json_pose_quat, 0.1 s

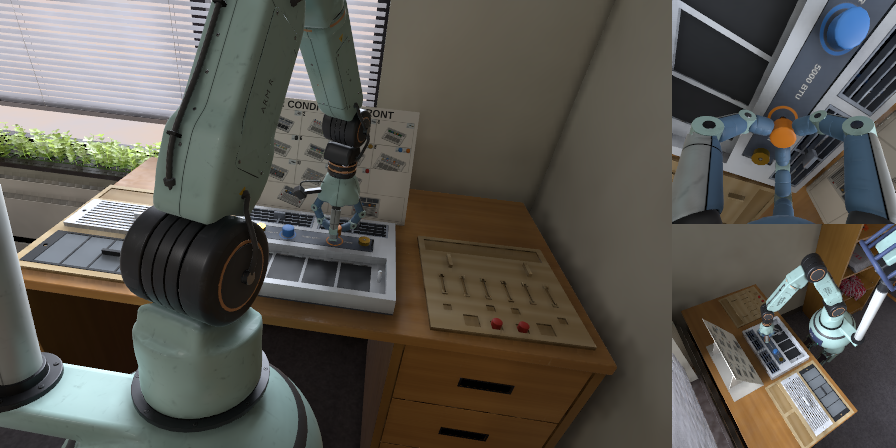R 371 -116 64, 0 2 -100, 100 0 0, 23, tips 0 -21 132, 17 9 132, -17 8 131. Base. Camera -364 -177 562, 84 7 -54, 13 -99 7
{"arm": {"position": [0.371, -0.116, 0.064], "rotation": [0.005, -0.705, -0.709, -0.006], "gripper": 0.023, "thumb": [0.000, -0.021, 0.132], "index": [0.017, 0.009, 0.132], "middle": [-0.017, 0.008, 0.131]}, "base": [0.000, 0.000, 0.000]}

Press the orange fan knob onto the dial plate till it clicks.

{"arm": {"position": [0.371, -0.116, 0.063], "rotation": [0.005, -0.705, -0.709, -0.007], "gripper": 0.009, "thumb": [0.000, -0.017, 0.130], "index": [0.011, 0.006, 0.129], "middle": [-0.012, 0.005, 0.128]}}
